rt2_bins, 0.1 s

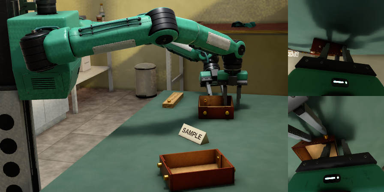R 743 -22 25, -1 0 -100, 99 -15 -1, 37. L 698 32 28, 7 -73 -68, 100 9 1, 43. Base. Camera 419 -1655 503, -1 97 -26, 100 0 -4

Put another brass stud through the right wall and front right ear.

0 128 129 128 128 128 128 169 128 128 128 128 128 123 155 128 128 128
